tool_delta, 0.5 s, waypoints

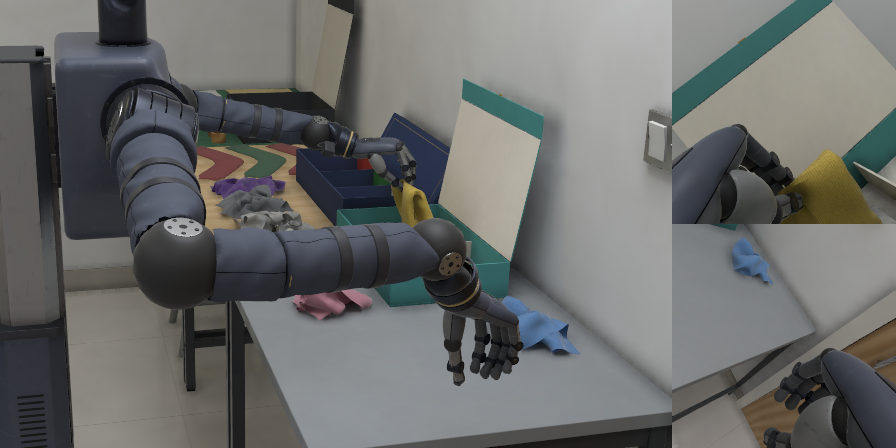R 188 593 1225, 0 100 0, 71 0 71, 26, tips 15 26 124, 21 68 125, 4 67 125, -12 68 122, -28 69 109. L 165 596 2138, 57 82 -2, -82 57 4, 1, tips 18 -36 125, 20 -53 126, 4 -51 126, -13 -47 122, -27 -49 110. Base. Camera 1556, 1 31 95, 100 -2 0

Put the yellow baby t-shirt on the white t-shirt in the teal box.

R500500500500500500501t500500500i500501500m500499500r500500500l500499500 L516558501500499497499t499479492i499514494m501507497r500499500l500500500 B500500500
